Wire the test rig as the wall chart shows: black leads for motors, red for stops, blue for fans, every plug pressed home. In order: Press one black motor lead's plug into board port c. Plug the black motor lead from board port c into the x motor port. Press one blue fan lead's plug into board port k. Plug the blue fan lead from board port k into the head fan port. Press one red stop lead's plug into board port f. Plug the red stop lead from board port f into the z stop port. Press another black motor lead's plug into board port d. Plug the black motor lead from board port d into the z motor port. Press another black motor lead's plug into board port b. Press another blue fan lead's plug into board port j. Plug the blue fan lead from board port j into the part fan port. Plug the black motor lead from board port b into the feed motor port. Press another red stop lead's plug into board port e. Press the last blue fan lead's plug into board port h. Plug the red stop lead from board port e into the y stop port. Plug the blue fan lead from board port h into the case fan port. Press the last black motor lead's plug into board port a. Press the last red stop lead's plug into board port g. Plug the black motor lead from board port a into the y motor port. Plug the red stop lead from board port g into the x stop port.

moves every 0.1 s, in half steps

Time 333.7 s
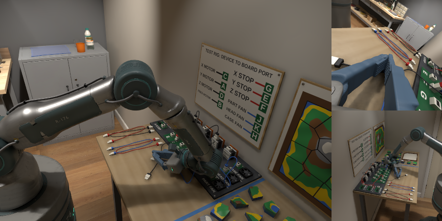C529 R492649421423537552550485585000e481552377

R497496500
R499486498499500498510
R506480495500500500509
R513480490502500499529
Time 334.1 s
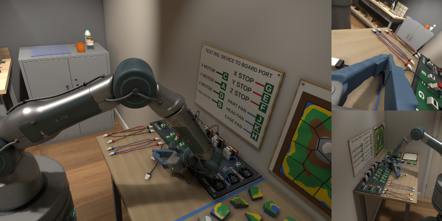C529 R492647421423538552550485585003e481550377

R513484487
R508482491500500500500
hold
R500494500
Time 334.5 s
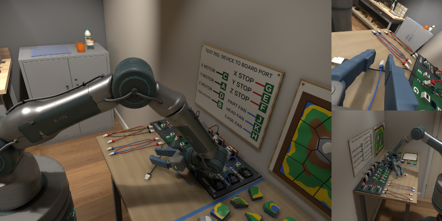C529 R495644419423538552550485585029e481550375

hold
hold
hold
R500500500497500500489
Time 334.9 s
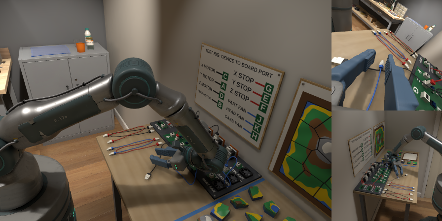C529 R495644419423538552550485585029e481550375

R501504502494502499500
R504506505493502500500
R501508504494502499500
R498508504
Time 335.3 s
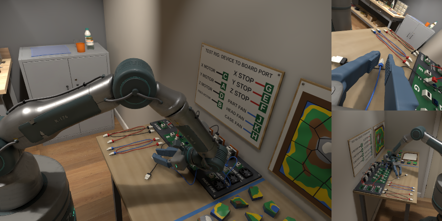C529 R496645420423539551551488585018e481550376

R494508502497502500500
R494508502
R494508502
R492508503
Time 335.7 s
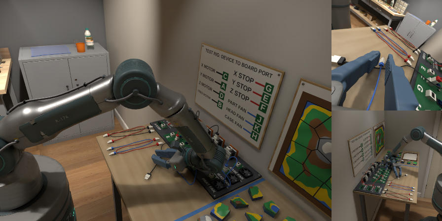C529 R495648421424540551552489585018e481551377

R492508503
R494506502
R494504502
R493504500
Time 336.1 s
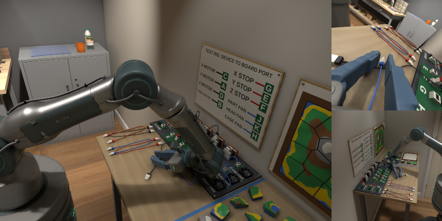C529 R494650421424540551552489585018e481552377

R493504500
R494506502
R494506502
R499498498
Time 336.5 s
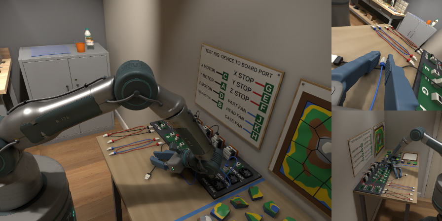C529 R493650421424540551551490585017e481552377

R500498500
hold
R497498500
hold
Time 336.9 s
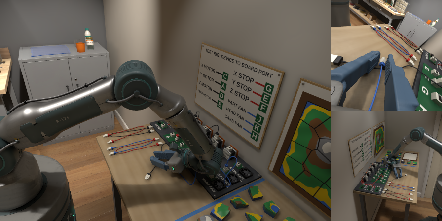C529 R493650421424540551551490585018e481552377

hold
R498500501500500500482
hold
hold
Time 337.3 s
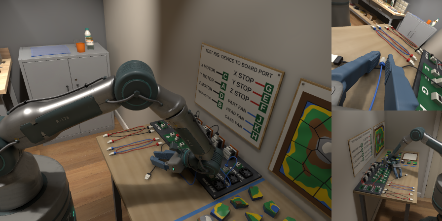C529 R493650421424540551551490585013e481552377

hold
hold
hold
hold
R499488498
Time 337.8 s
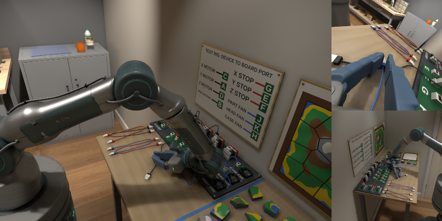C529 R494650421424540551552490585008e481552377

R503474498499500498500
R516454491490502490500
R531442484482506479500
R549438476472510469500
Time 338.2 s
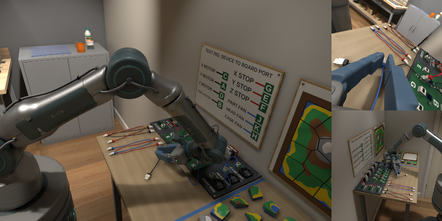C529 R498641419430552549553492584008e477544376

R565442470466514465500
R575450466463514463500
R579460465463514460500
R577468465463514461500
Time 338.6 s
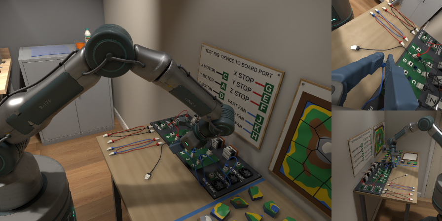C529 R514632412452579538560498580008e468530375

R577474464462514461500
R576478466463514460500
R572484467463514460500
R567490468463514461500
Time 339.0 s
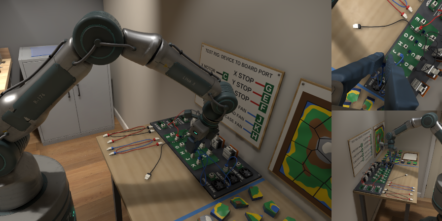C529 R530629406478596518568501574008e461523376

R563496470462514459500
R559502472462514460500
R552510475461514460500
R546520477462514462500
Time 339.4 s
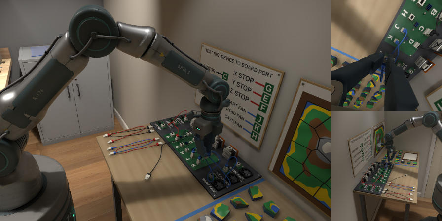C529 R542630400506600492575500566008e458520380

R539526481464514462500
R530534484468512467500
R519540487472508471500
R509542492483504483500
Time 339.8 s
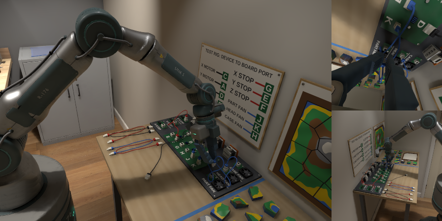C529 R548637397526592471579496561008e458523387

R503540497494502492500
R500530497
R497518497
R497506497
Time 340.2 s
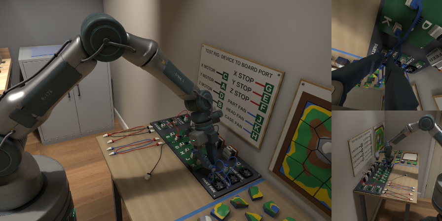C529 R549642397528591470579496561008e460525389

R497504497
R497504497
hold
hold
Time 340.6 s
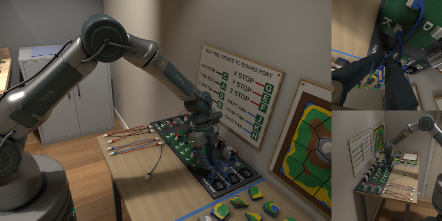C529 R549643397528591470579496561008e460526389

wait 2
R487498494
R474500488
R456498484
R446498480
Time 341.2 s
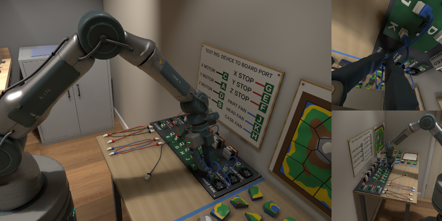C529 R544644396528591470579495561008e458523388

R443500480
R450500481
R468500488
hold
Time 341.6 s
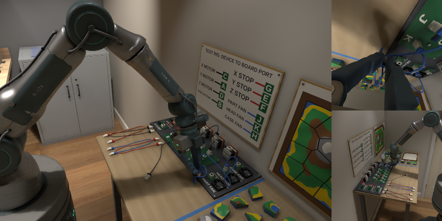C529 R535644393528591471579495561008e453518386

R510498504
R529496509
R544494514
R550494516
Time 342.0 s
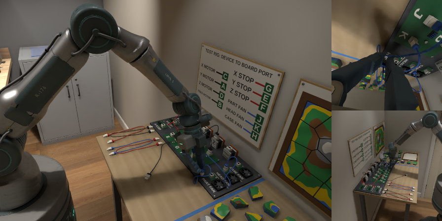C529 R540644394527592470580496560008e456521387

R548494514
R539496512
R525496508
R512496505
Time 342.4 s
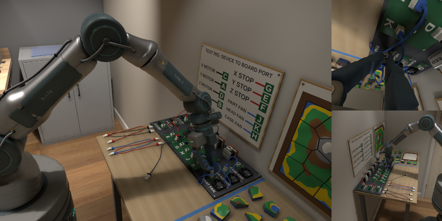C529 R548643397527592470580496560008e460526389

R503496500
hold
hold
hold
R497498500500496500500
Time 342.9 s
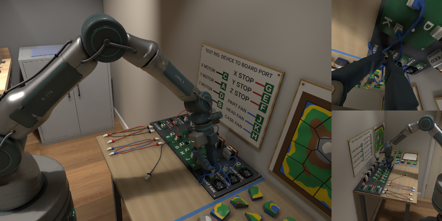C529 R549643397528591470579496561008e460526389

R496498499500490503500
R496498499502488504500
R496500499503490503500
R496502499501494501500
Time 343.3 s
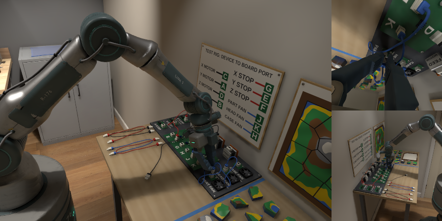C529 R548644397528592473575497566008e460525388

R496504499
R499504499
R499504499
R499504499
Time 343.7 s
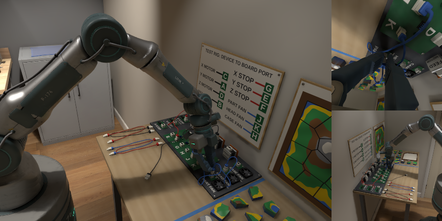C529 R548645397528592473574497567008e460526388

R499506499
R499506499
R499506499
hold
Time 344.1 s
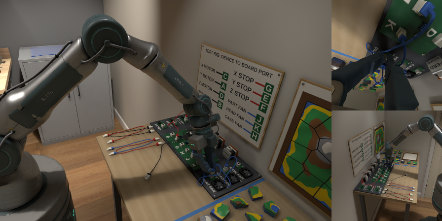C529 R548646397528592473575497567008e461526389

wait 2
R497506497
R497508497
R497508497
R499508499
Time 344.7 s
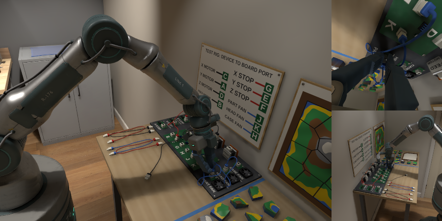C529 R548646397528592473574497567008e461527389

R499508499
hold
hold
R497508497
R497512497503500503500
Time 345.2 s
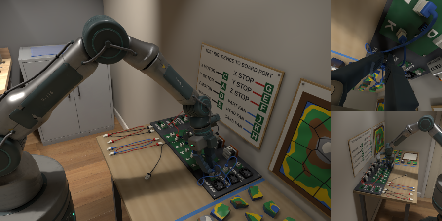C529 R548647397528592473575497567008e461527389

R497516497
R499522496503500503500
R499526496
R499526496504500504500
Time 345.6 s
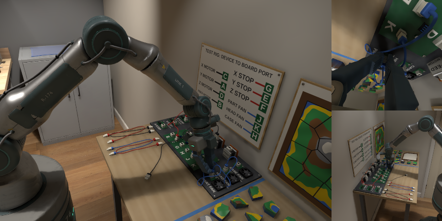C529 R548647398528592473575497566008e462527389

hold
hold
hold
R500512497501498501500
R499498499
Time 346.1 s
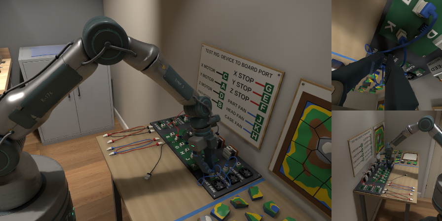C529 R548647398527593474575497566008e462528389

R499494499501500501500
R499494499500500500510
R499494499501500499506
hold
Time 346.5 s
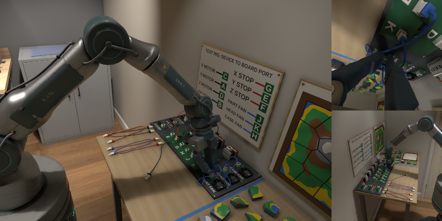C529 R548647398526593474575497566011e462527388

hold
R499496499
R500494500
R500490500
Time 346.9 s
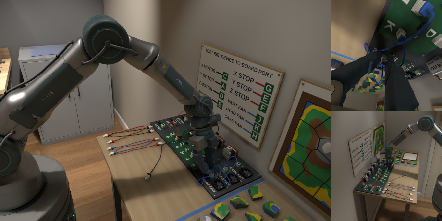C529 R548647398526593475575497566014e461527388

R497476503
R493460504499498501500
R486442509497486514500
R482430510498472528500
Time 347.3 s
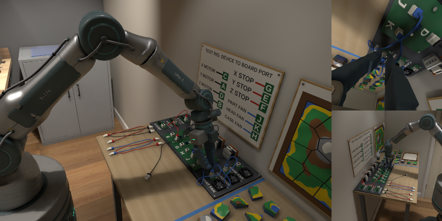C529 R547640399524594474572500569014e459524388

R476428510498462540500
R473434508498456545514
R471444506498454550500
R468454504498452551500
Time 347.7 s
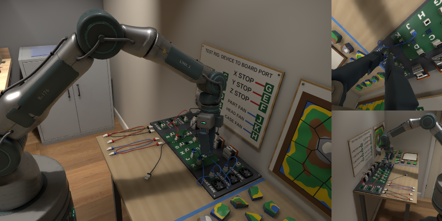C529 R543626401503597477546519587019e459524387

R463464499497452550500
R460470496497452550500
R454476493495452551500
R450482493496454551500
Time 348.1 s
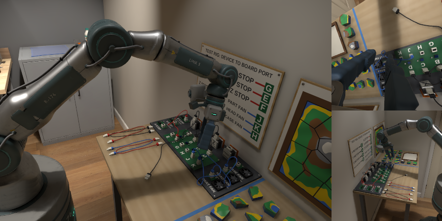C529 R535620401478593471505531595028e464530389

R444490493496454550500
R439496490496452550500
R434500490494452551500
R429508489494454550500
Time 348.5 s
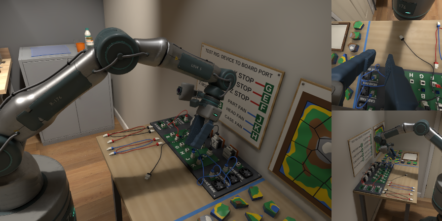C529 R523619400459580458462527588028e467535393

R425516490497454549500
R421524490497454549500
R416534490495454549500
R414544491495454548500
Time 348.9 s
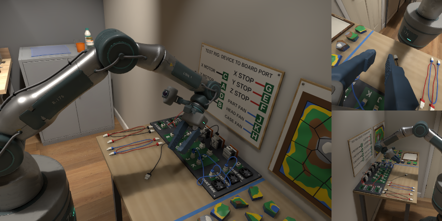C529 R507624398451563440429510569028e465537399

R415554493496456545500
R422560493497460542500
R436562495498468534500
R452558495499478523500
